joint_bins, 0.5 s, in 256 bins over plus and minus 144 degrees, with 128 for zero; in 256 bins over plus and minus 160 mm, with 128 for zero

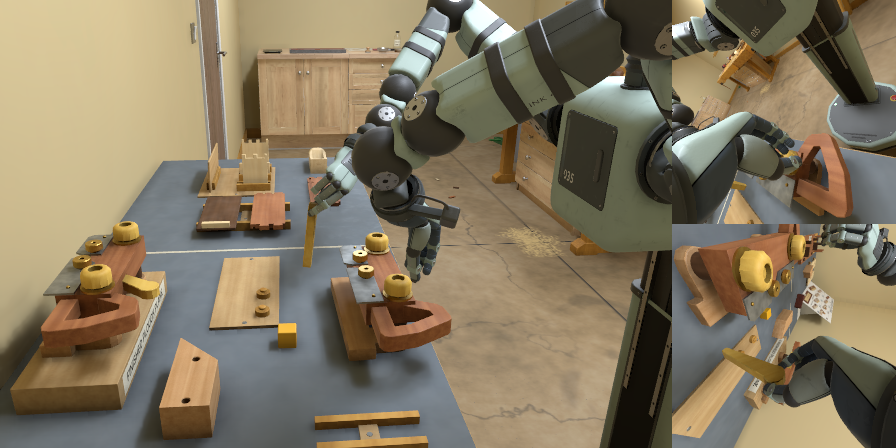R joints 141 36 22 123 -3 16 -114, 537 -138 1006, 70 -12 -70, 19 98 2, 14, tips 13 21 105, 13 58 105, 5 37 55, -8 35 49. L joints 140 24 24 103 2 -62 -119, 415 133 1011, 0 0 -100, 61 79 0, 13, tips 13 -27 104, 17 -52 105, 4 -52 105, -10 -52 102. Torso joints 725. Base. Camera 599 818 1357, -10 -92 -37, -99 10 0

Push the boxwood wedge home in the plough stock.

122 140 121 127 110 122 95 0 128 128 128 128 128 128 128 128 128 128 128 128 128 128 128 128 128 128 128 40 128 128 128 128 128 128 128 128 128 128 128 128 128 128 128 128
